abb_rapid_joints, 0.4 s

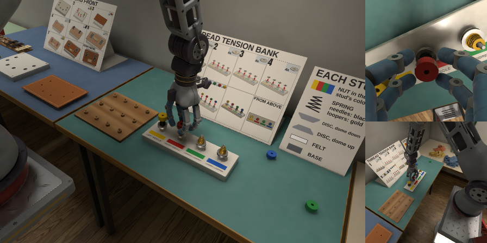R joints 14 45 116 0 20 98, 643 -120 84, -1 0 -100, -37 -93 0, 27, tips 18 -21 146, 18 22 147, -18 20 146, -18 -22 146. Torso joints 573. Base. Camera 120 -429 575, 68 40 -62, 55 -84 6
MoveAbsJ [14.2,44.8,115.7,-0.4,20.2,97.6], vmax, fine, tool0;
g_MoveTo 26.7;
Set_thumb [18.3,-20.9,146.3];
Set_index [18.4,21.8,146.5];
Set_middle [-18.4,19.8,146.1];
Set_ring [-18.4,-21.8,146.4];
Set_torso [572.7];
Set_base [0.0,0.0,0.0];

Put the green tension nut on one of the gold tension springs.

MoveAbsJ [15.1,41.5,115.9,-0.3,23.3,96.6], vmax, fine, tool0;
g_MoveTo 23.9;
Set_thumb [18.1,-19.8,146.7];
Set_index [18.4,20.1,146.7];
Set_middle [-18.4,20.0,146.1];
Set_ring [-18.4,-20.9,146.2];
